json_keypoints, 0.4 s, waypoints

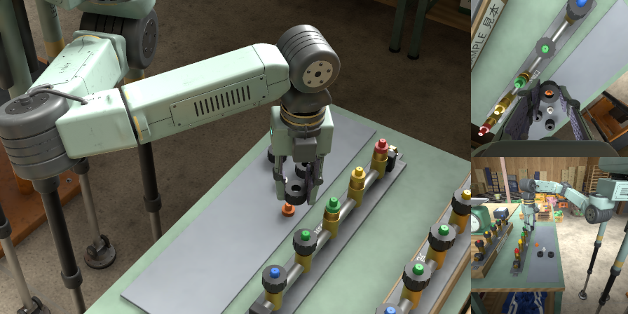R 620 -47 125, -1 0 -100, -78 -63 0, 33. Camera 985 -719 916, -42 59 -69, 82 58 0
{"arm": {"points": [620.4, -47.0, 245.0, 640.2, -30.3, 124.8, 599.2, -63.7, 125.1]}}

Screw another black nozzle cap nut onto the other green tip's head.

{"arm": {"points": [670.5, -15.7, 255.0, 672.1, 7.2, 135.0, 669.7, -38.2, 134.9]}}
